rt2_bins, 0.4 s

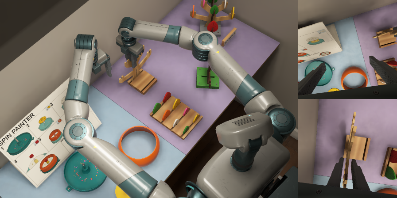R 813 -140 161, 0 0 -100, -99 -15 0, 22. L 750 101 306, 0 0 -100, 0 -100 0, 128. Camera -81 495 1636, 40 -33 -86, -67 -75 -3

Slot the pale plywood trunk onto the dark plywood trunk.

0 128 127 126 128 128 128 211 128 128 128 128 128 128 0
